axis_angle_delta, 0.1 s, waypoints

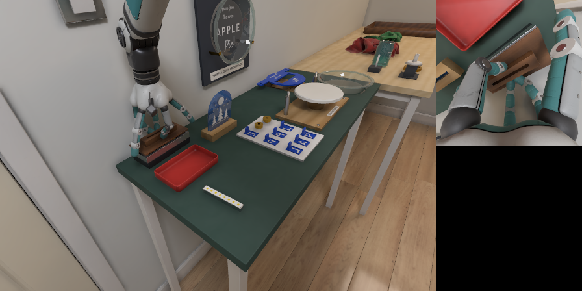R 771 64 66, 5 1 -100, 95 32 5, 21, tips 0 -19 146, 99 -32 140, 8 16 145, -8 16 145, -99 -32 140. Camera 205 201 398, 71 -41 -57, -53 -84 -5

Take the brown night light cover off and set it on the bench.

position: -0.1 0.0 0.9; gripper: 0.7; thumb: 0.0 2.8 -2.0; index: -1.0 0.3 0.5; middle: -0.9 -2.5 -1.6; ring: 0.8 -2.4 -1.5; little: 1.0 0.3 0.5
